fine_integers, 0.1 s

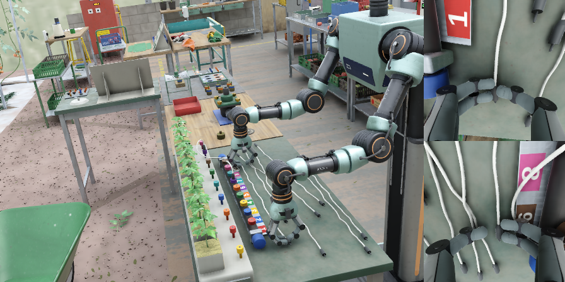R 564 -175 7, 0 -9 -100, 100 1 0, 20, tips 0 -19 130, 12 18 130, -12 18 131. L 554 397 9, -1 9 -100, -100 -9 0, 2, tips 0 11 129, 12 -7 130, -12 -9 131. Base. Camera 854 1436 843, -9 -91 -40, -98 15 -12
56428,-17472,682,21721,21834,-936,2015,0,-1934,12970,1152,1752,13030,-1151,1830,13052,55431,39676,918,-22725,20716,1032,235,0,1131,12910,1151,-718,13033,-1152,-909,13066,0,0,0

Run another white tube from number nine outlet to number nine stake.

55890,-17474,568,22109,21454,-970,2021,0,-1975,12917,1152,1798,13003,-1152,1861,13058,55396,39681,937,-22723,20712,1024,0,0,-549,11725,1151,600,12203,-1152,630,12149,15,2,-3
